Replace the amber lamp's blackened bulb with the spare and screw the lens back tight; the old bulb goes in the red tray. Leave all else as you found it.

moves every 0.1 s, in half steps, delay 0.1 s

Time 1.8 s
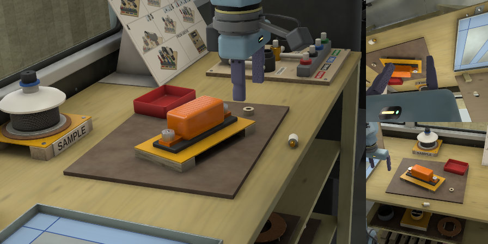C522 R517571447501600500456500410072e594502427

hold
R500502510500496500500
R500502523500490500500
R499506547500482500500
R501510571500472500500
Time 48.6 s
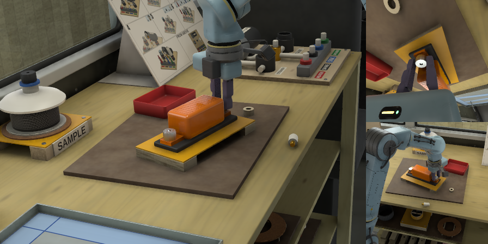C522 R517601519500600500564500423023e562513462

R504500508501416498494
R502500507500438500500
R502496504500466500500
R502494501
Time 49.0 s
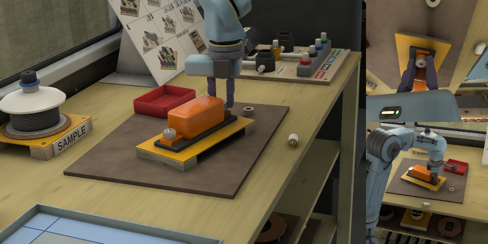C522 R518601520500600500597500476023e565514465

R500492500
hold
hold
hold
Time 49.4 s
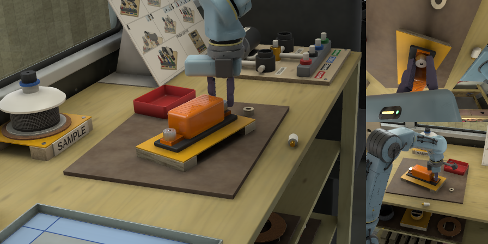C522 R518601521500600500598500481023e565514465

hold
R500500500
R500504500499508502510
R501502496499544502504
R501502488500584500500
R498502486500602500500
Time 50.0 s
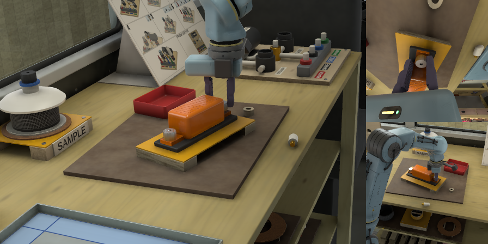C522 R518601520500600500595500468029e564513464

R494500488500604500500
R492500494500594500500
R492500497500574500500
R496500502500524500492
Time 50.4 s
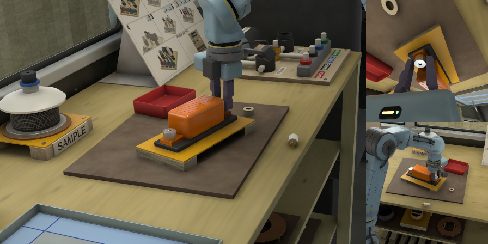C522 R517601518500600500548500412027e561513460

R502500504500454500500
R507500508500410500500
R506500509501396498500
R506500509501400498500
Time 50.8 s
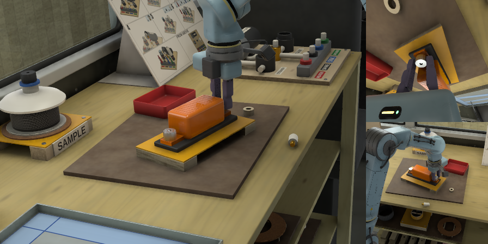C522 R517601519500600500564500423023e562513462

R503500510500414500494
R502500507500438500510
R502500504500466500504
hold
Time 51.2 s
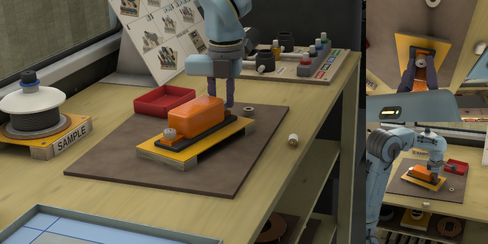C522 R518601520500600500597500475022e565514465

hold
hold
hold
R498500499500508500500
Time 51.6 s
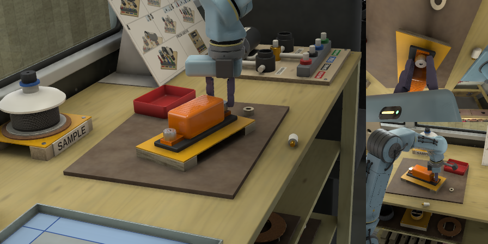C522 R518601521500600500598500480027e565514465

R499500494500544500500
R500500490500584500500
R497500488500602500500
R494502488500602500500e477500477
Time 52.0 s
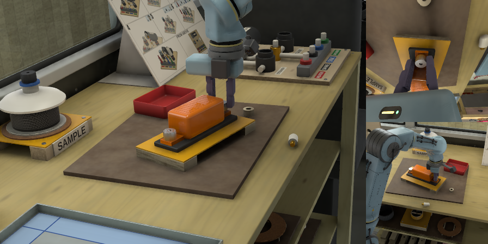C522 R518601520500600500587500450027e564513463

R493500492500594500500
R492500497500574500500
R498500503500524500492
R502500504500456500500
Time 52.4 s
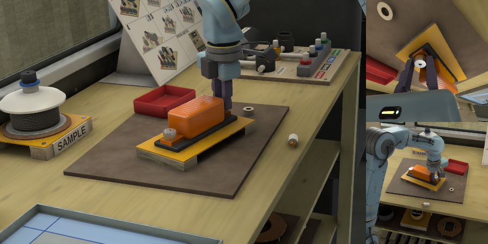C522 R517601518500600500537500407027e560513460

R507500508500410500500
R507500510500396500500
R506500509500400500500
R503500510500416500495
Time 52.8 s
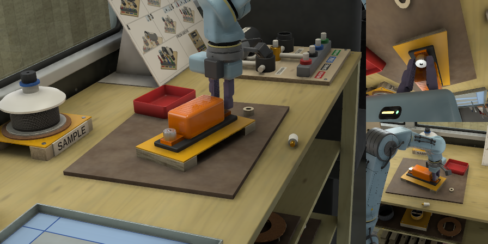C522 R517601519500600500578500437022e563513463

R502498507500438500500
R502496504500466500500
R500492503
hold
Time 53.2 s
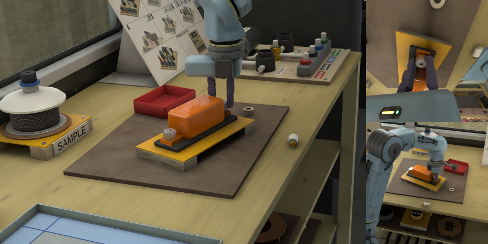C522 R518601521500600500598500480022e565514465

hold
hold
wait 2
R501498498
R501502498500508500510
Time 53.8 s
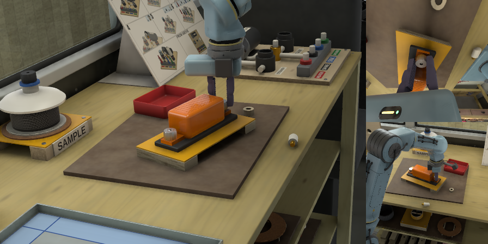C522 R518601521500600500598500480022e565514465

R501502496500544500504
R500500490500582500500
R497500488500600500500
R496502489500604500500
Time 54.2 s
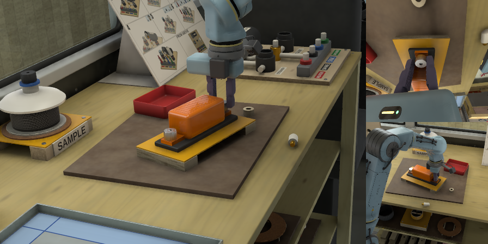C522 R518601519500600500582500443026e564513464

R493502492500592500500
R492500497500574500500
R496500502500524500492
R504500505500456500500
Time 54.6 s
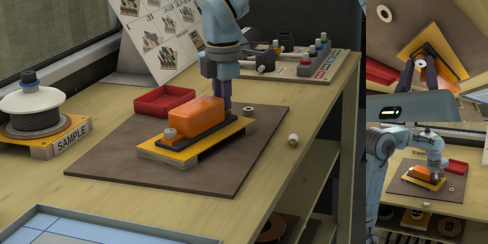C522 R516601518500600500535500406026e561513460

R507500508500410500500
R507500510500396500500
R506500512500398500500
R503500510501414498494e507502510
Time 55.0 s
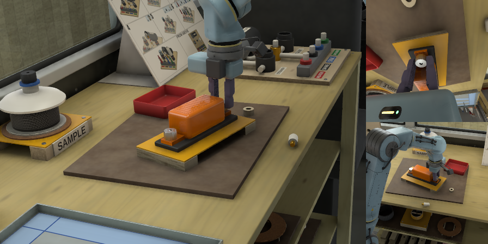C522 R518601520500600500584500445023e563513463

R502500507501438498510
R501500506500464500504
R500500503500496500500
R499500494500542500500
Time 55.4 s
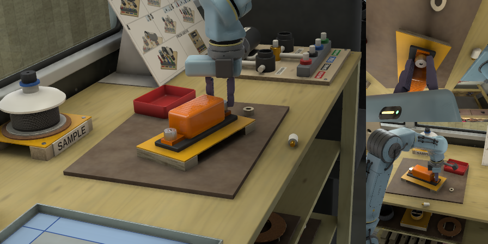C522 R518601521500600500598500481027e565514465

R500500487500584500500
R498500486500602500500
R496500489500606500500
R493500492500594500500
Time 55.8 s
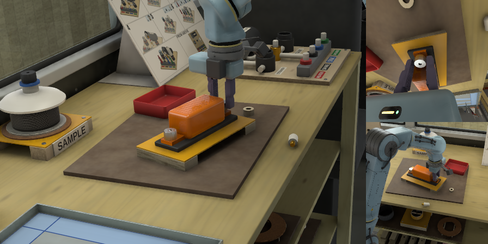C522 R518601519500600500569500428027e563513462

R492500497500574500500
R496500502500524500492
R501500506500454500500
R507500508500410500500
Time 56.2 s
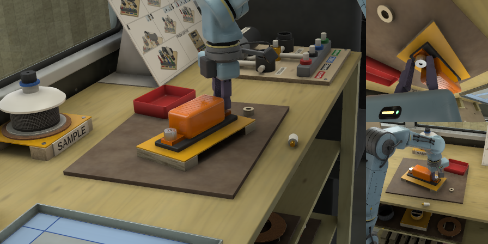C522 R517601519500600500541500409023e560514460

R506500509500396500500
R504500508500400500500
R502500507502416501494
R501500506502436501500
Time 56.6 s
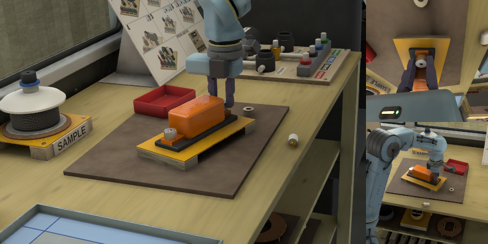C522 R518601520500600500592500460023e564514464

R500496503500466500500
R499494502
R500494500500498500500
hold
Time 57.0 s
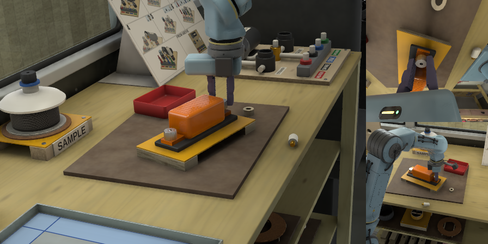C522 R518600521500600500598500481023e565514465

hold
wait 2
R500484500
R500470503500506500500
R502472511500528500500
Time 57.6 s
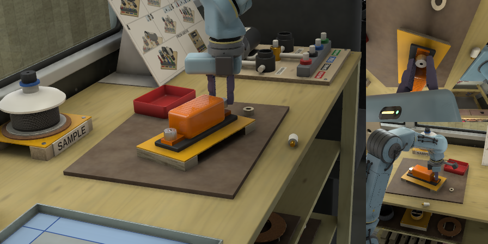C522 R518599521500600500598500481023e566513465

R499482522500552500500
R498492529499566502500
R500500530499574502500
R500508533500578500500e473514509
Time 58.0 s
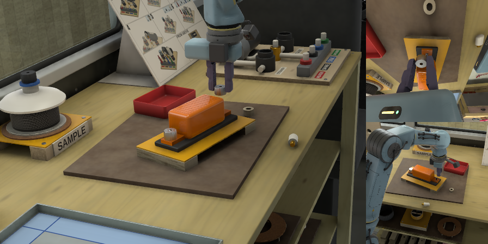C522 R518595525500600500587500450023e565514465

R498510529500576500500
R498514529500578500500
R501516528500578500500
R498520526500576500500
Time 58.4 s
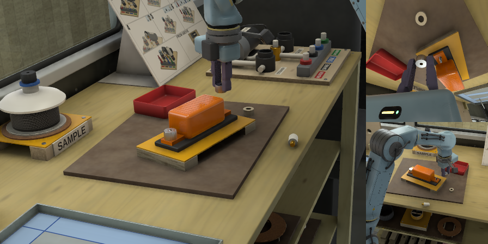C522 R518597532500600500544500410023e559517467

R499520524500576500500
R499524524500580500500
R500524523500578500500
R501526521500578500500
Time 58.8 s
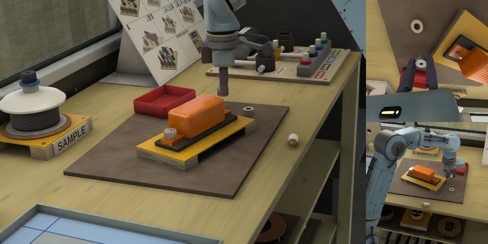C522 R517601537500600500488500401023e554521470

R500528520500572500500
R499534514500554500500
R498536509500532500500
R500530503500516500500
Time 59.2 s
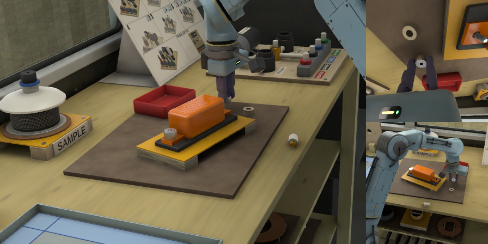C522 R517608541500600500441500419023e548525472

R500520500
hold
hold
hold
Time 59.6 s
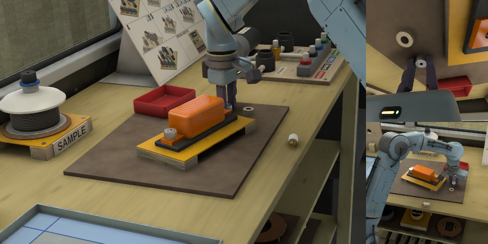C522 R518612542501600500435501424023e547527473

R500502500499500502510
R500502500499500502508
hold
hold
hold
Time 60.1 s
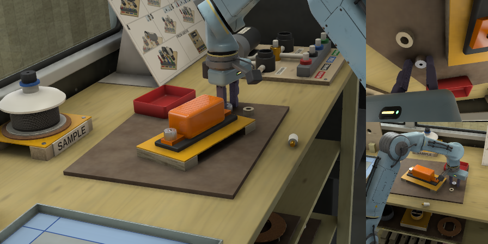C522 R518612542500600500435500424031e547527474

hold
R498488499
R496476495500502500500
R491464486500516500500e494488475
R485456476500532500500
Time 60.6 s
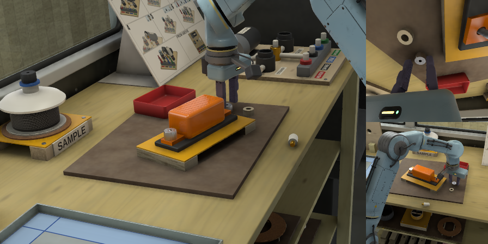C522 R517609541500600500434500425031e547526473

R477442465500552500500
R471434455500566500500
R466436446500572500500
R464440442500576500500
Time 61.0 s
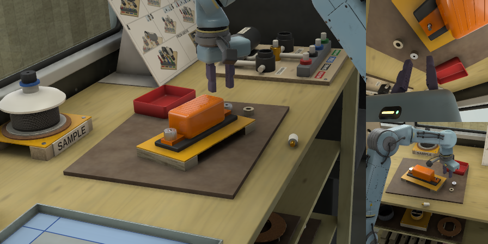C522 R512596532500600500409500459031e545522463

R462448438498576499500
R456460432497578500500
R454478428499576502500
R451492422500578500500
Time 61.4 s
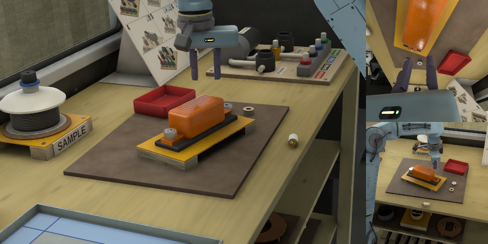C522 R503586519500600500401500515031e544518451

R451506422500578500500
R453520424499578502500e469512439
R459526431499570502500
R464528442498560499500
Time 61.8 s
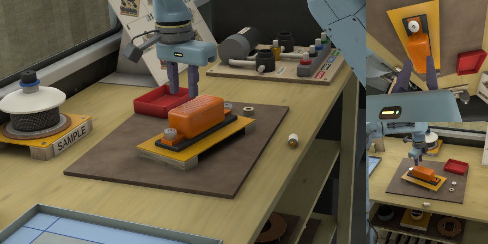C522 R493588502500600500425499566031e539519438

R476522462498542499500
R484514478500524500500
R493506490499512502500
R496504495500506500500
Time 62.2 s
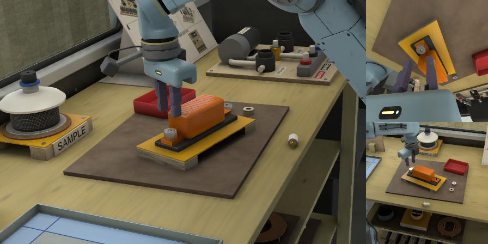C522 R488592495500600500446500584031e534522430

hold
hold
R500500500
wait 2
R499516502499502502500
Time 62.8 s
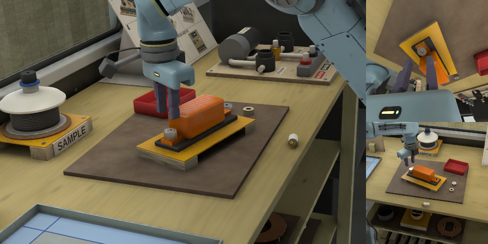C522 R487592494500600500447500585031e533522429

R499530504
R500540503
R500542500
R502532497
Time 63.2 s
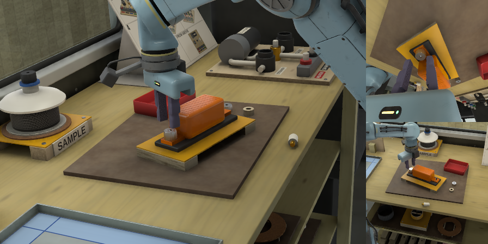C522 R487598495500600500448500585031e532524430

R504518495
hold
hold
R500500500500500500469
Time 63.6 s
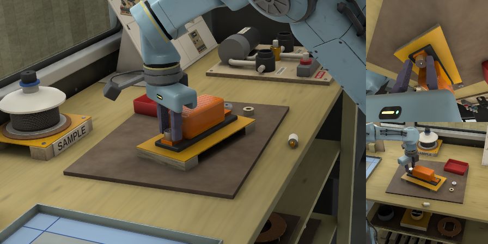C522 R488602494500600500448500585031e530524430

hold
hold
hold
hold
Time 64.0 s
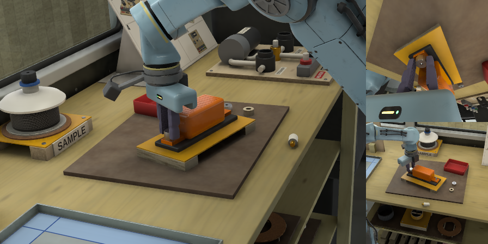C522 R488602494500600500448500585022e530525430

hold
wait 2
R500508500500498500500
R498514499500492500500
R497516498501468498500
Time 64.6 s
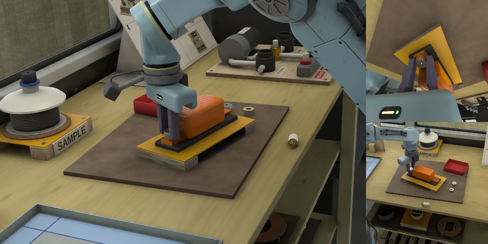C522 R488602494500600500448500585022e530525430

R495516496501444498500
R496516495500434500500
R496516495500434500500
R498516496500458500500
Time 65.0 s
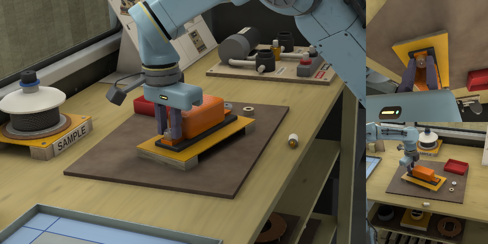C522 R487602493500600500422500563022e533523432

hold
hold
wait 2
R500508500
R498502499500496500505
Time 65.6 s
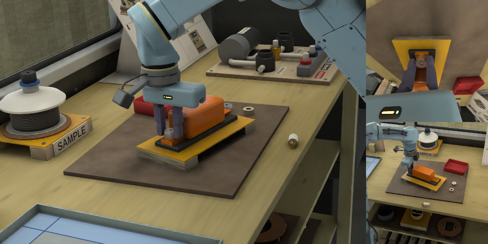C522 R487602493500600500412500548022e534522434

R500500497500476500500
R498500496502456501500
R498500496502454501500
R500500497500474500510
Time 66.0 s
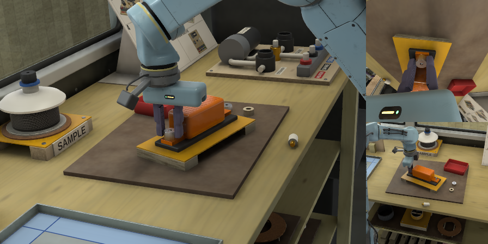C522 R487602492500600500406500533022e536521435

R499500504500530500505
R499500512502586501500e473516477
R503500512502612501500e464522468
R507500510500614500500
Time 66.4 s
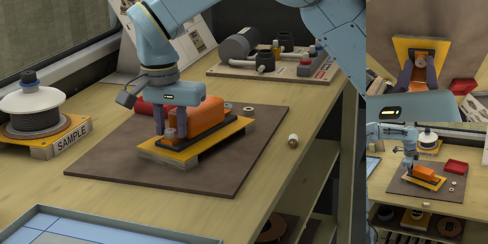C522 R487602493500600500413500550027e534522434

R510500507500594500500
R506500502500556500491
R501500496500486500500
R495500494500420500500
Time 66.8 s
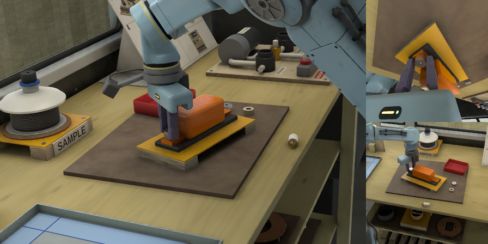C522 R488602495500600500463500593023e529526428

R493500490500386500500
R494500488500384500494
R496500489500406500500
R498500493500444500510
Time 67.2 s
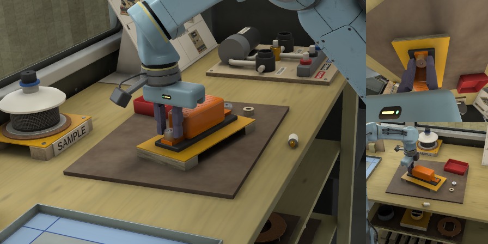C522 R487602493500600500411500546022e535521434

R499500502500514500504
R498500509500580500500e473518479
R503500512500612500500e463526469
R506502512500616500500
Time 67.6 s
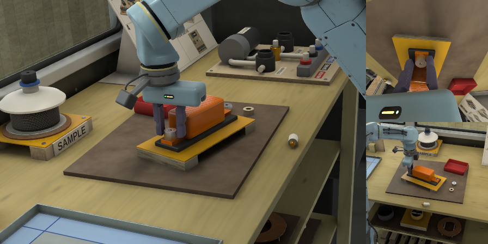C522 R487602493500600500413500549026e534522433

R510500507499594502500
R506500502499556502492
R502500497500486500500
R495500494501420498500
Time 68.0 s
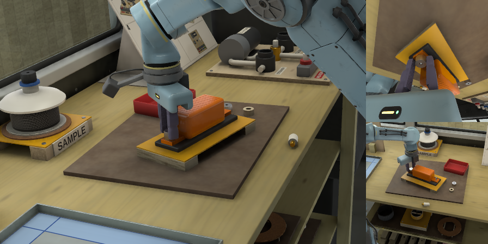C522 R488602495500600500462500593023e529526428

R493500490500386500500
R494500488500384500494
R497500490500406500500
R498500493500444500510
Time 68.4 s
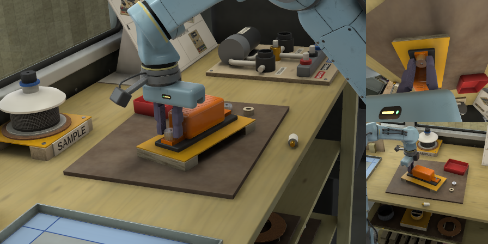C522 R487602493500600500411500546023e535521434

R498500503500514500504
R500500510500580500500
R503502512500612500500e465524471
R506502512500616500500e463526467
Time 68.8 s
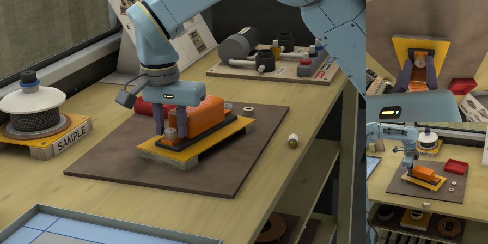C522 R487602493500600500413500549027e535521434

R508500506500592500500e472520474
R509500502500558500492
R501500496500484500500
R493500492500418500500
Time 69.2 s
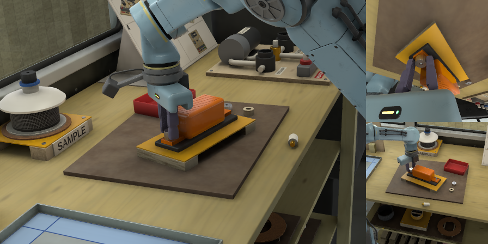C522 R488602495500600500463500593023e529526428

R493500490500386500500
R493500490500382500495
R496500489500404500500
R498500493500442500510
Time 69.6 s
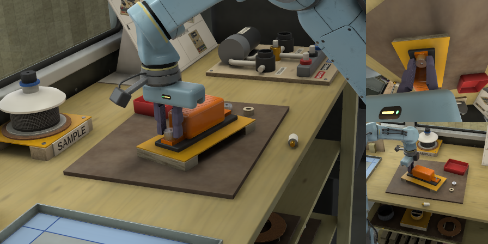C522 R487602493500600500411500546022e535521434

R499500502500514500504
R498500509500580500500
R502500514500614500500e465524471
R506500512499614502500e465526471
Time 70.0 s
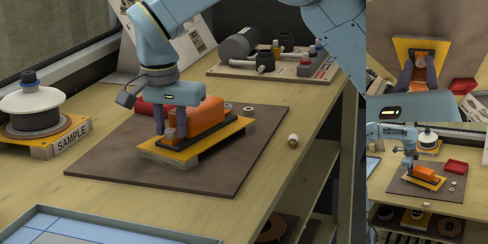C522 R487602493500600500413500550026e534521434

R508500506499594502500
R509500502500558500492
R501500498500486500500
R495500494500418500500
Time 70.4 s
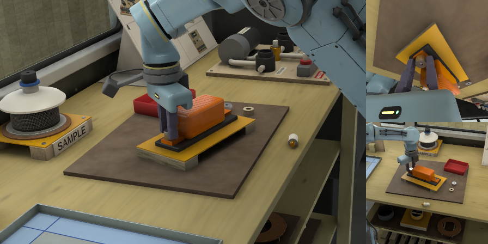C522 R488602495500600500463500593023e529526428

R493500492500386500500
R494500491501384498494
R496500492500406500500
R496500495500442500510
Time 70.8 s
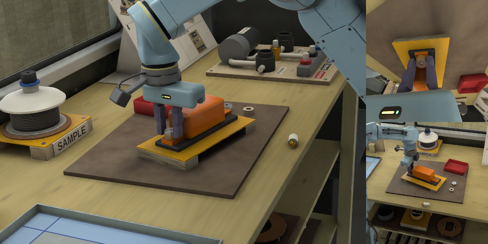C522 R487602493500600500411500546022e535521434

R498500503500514500504
R499500512500582500500
R503500512500614500500e466524469
R507500510500616500500e464526465
